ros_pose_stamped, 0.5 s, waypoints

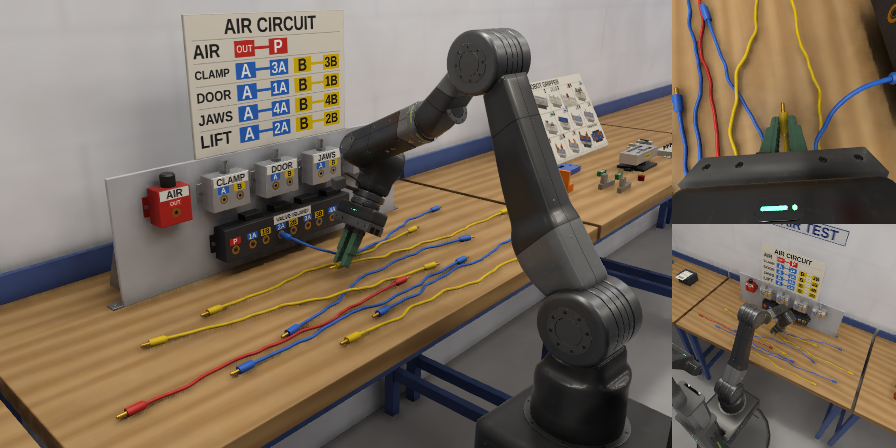R 576 65 36, 0 50 -87, 100 -1 0, 12. Base. Camera -362 846 555, 73 -59 -34, -64 -77 -1
pose: {position: {x: 0.5757, y: 0.0649, z: 0.0358}, orientation: {x: -0.688, y: -0.678, z: -0.182, w: 0.183}}
gripper: {position: 0.0117}
base: {forward: 0.0000, left: 0.0000, turn_left: 0.000}

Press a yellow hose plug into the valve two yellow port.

pose: {position: {x: 0.6078, y: 0.0677, z: 0.0884}, orientation: {x: -0.849, y: -0.461, z: -0.226, w: 0.122}}
gripper: {position: 0.0000}
